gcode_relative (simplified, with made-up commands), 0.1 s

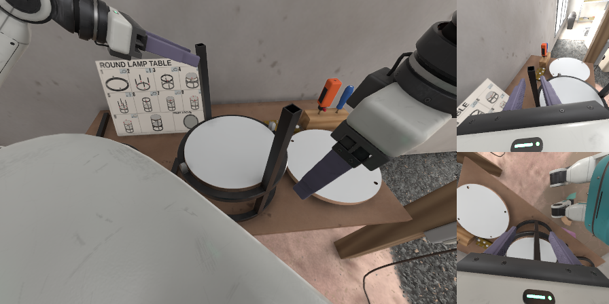R 347 27 921, 5 14 -99, -95 30 -1, 90. L 408 407 990, 83 -26 -50, -30 -95 1, 40. Base. Head 40 50. Camera 129 49 1160, 49 41 -77, 64 -77 0

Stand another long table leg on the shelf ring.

T2 G91 G1 X-8.7 Y8.7 Z1.9 A-0.2 B0.3 C1.0 S37.4
